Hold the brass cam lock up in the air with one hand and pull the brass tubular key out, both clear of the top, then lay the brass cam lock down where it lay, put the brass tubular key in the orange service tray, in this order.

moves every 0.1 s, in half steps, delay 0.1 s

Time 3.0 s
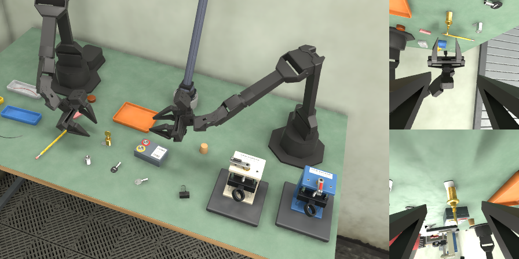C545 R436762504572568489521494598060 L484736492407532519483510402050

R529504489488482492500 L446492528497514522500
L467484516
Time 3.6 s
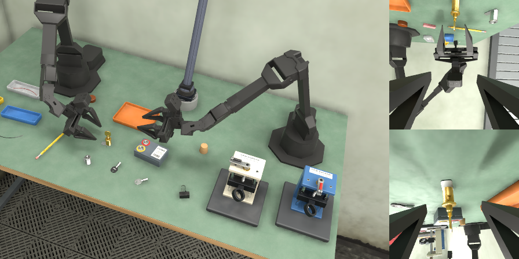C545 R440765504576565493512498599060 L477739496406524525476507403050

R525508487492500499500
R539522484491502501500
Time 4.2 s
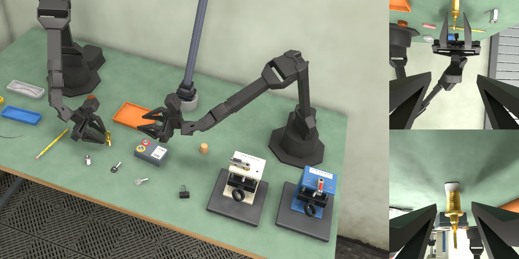C545 R447771502575566488513503599038 L477739496406524525476507403050

R523512495
hold
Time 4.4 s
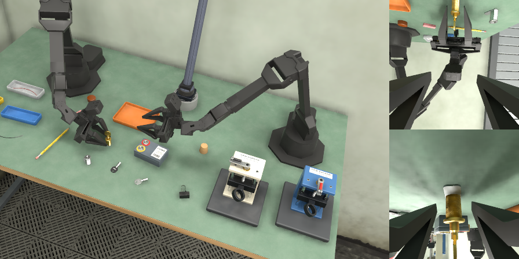C545 R449773501574566488513504599038 L477739496406524525476507403050

R509500497
hold
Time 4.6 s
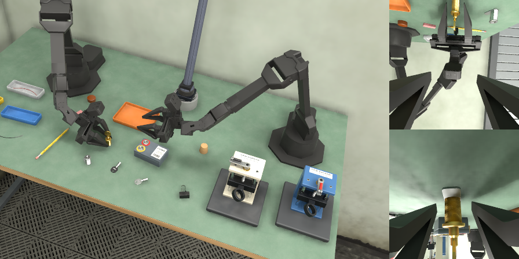C545 R450774501574566488513504599038 L477739496406524525476507403050

hold
R507494498498500499462
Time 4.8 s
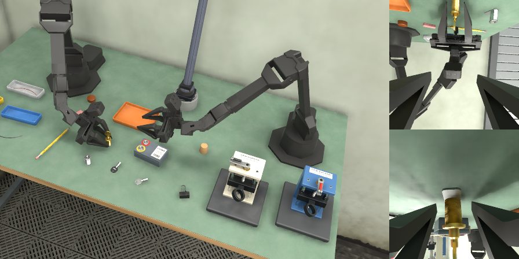C545 R450774501574566487514504599038 L477739496406524525476507403050

hold
hold
R505492497
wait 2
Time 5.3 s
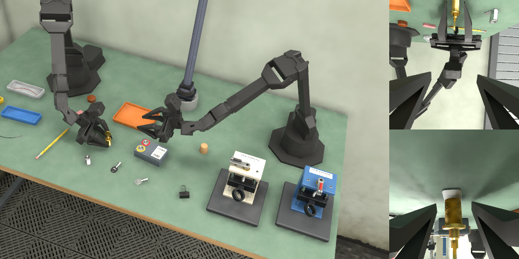C545 R450774501574566487514504599038 L476739496406524525476507403050

hold
hold
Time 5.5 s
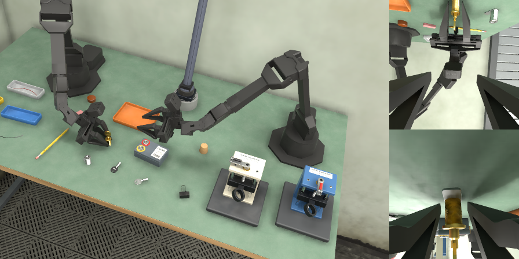C545 R450774501574566487514504599025 L476739496406524525476507403050

hold
hold
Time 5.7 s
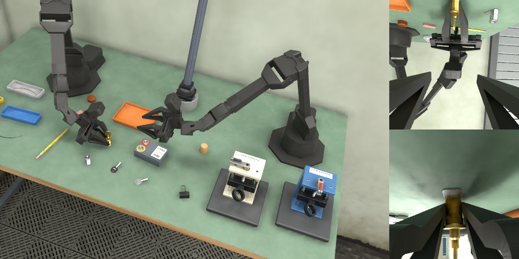C545 R450774501574566487514504599017 L476739496406524525476507403050

hold
R505486497
R505476497497500497500
R505450497496502492500
R508422496494506485500
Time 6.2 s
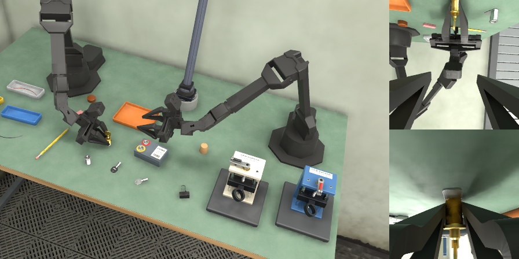C545 R450774501574566488514503599017 L476739496406524525476507403050

R516388495492514474500
R529370495491520465500 L492476506
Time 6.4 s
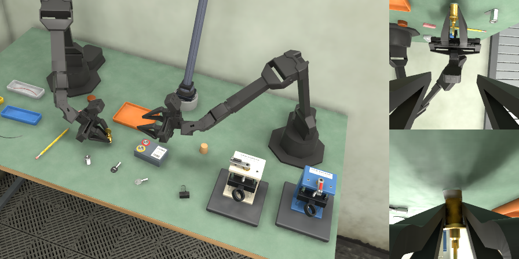C545 R451769502576564487515503599017 L476739496406524525476507403050

R553374494490524461500 L484478511497504509500
R573388495489524458500 L475480517495508515500
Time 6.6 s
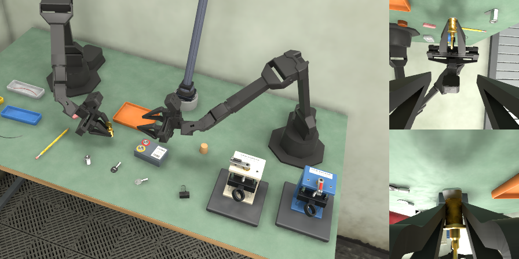C545 R453760501580556481521503598017 L476739496406524525476507403050

R580412501491520465500 L469482523494512519500
R568434504492514474500 L466482525494514519500
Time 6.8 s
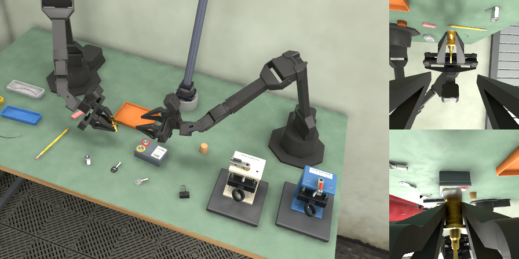C545 R458753501584547475528502596017 L475739497406522526474505404050

R542454501493510483500 L472478520495512515500
L481476513
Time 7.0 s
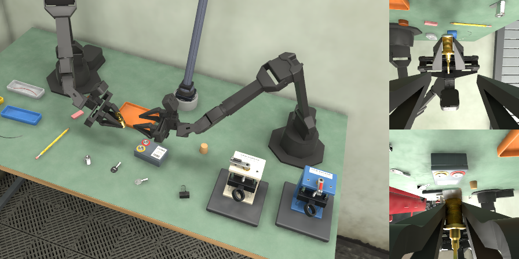C545 R463750501586542471531501595017 L473740498406519529471503404050

R509474497
hold
